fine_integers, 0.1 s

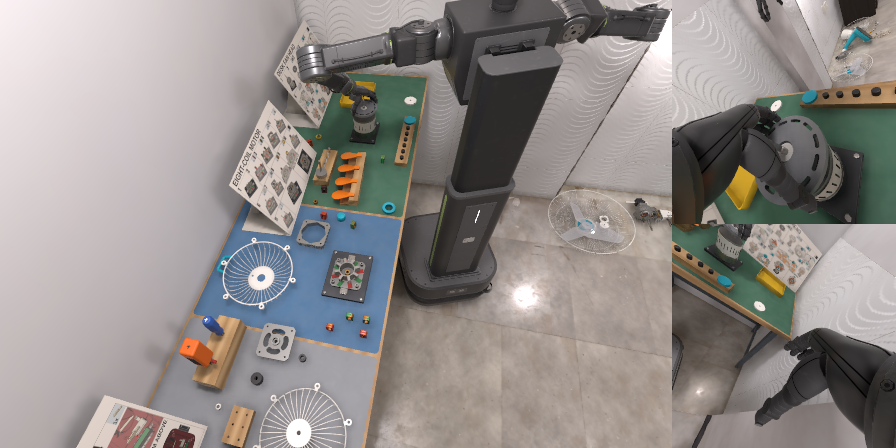R 382 -241 212, 0 0 -100, 58 82 0, 81, tips 13 -10 103, 18 89 104, 3 90 105, -11 90 102, -24 88 86. L 311 343 135, -3 -6 -100, -48 88 -4, 81, tips 13 19 99, 18 -96 100, 3 -96 103, -11 -94 101, -24 -88 86. Base. Camera -930 515 1127, 57 1 -82, -12 -99 -9
38201,-24114,21201,-9517,-29897,47,8060,1259,-1042,10327,1774,8902,10426,331,8964,10527,-1054,8994,10216,-2368,8787,8574,31071,34255,13520,7673,-30000,750,8060,1334,1892,9924,1794,-9629,9970,290,-9644,10255,-1091,-9352,10073,-2352,-8775,8581,0,0,0

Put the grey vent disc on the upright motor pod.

38213,-24108,21193,-9516,-29895,34,8060,1252,-1034,10329,1776,8898,10428,330,8961,10529,-1056,8989,10218,-2368,8783,8577,31068,34286,12863,7666,-30006,736,8060,1122,1020,10212,1758,-9336,10085,288,-8982,10371,-946,-8709,10245,-2406,-8803,8520,-11,2,-2
